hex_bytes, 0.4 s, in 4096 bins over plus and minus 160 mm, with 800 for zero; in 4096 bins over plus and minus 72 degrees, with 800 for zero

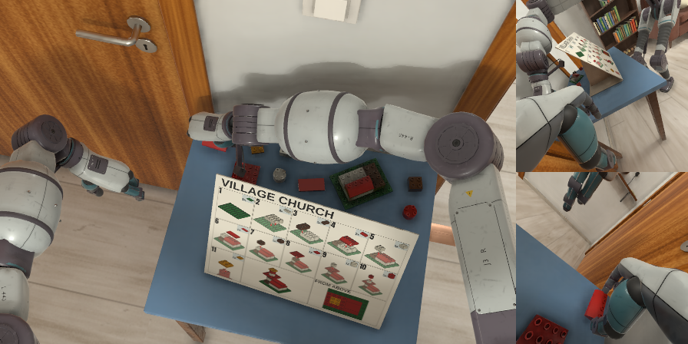R -140 1400 665, 9 96 26, -95 0 31, 36, tips 21 19 153, 21 96 154, 9 54 82. L -355 1354 504, 0 100 0, -99 0 13, 50, tips 21 -10 153, 21 -106 155, 8 -54 93. Base. Camera 1449, -2 93 38, 100 2 0

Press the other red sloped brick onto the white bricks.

6B87D736880B807821D3780080080080080080080080E7E480080080080080080094A800800800800800800800800800800800800
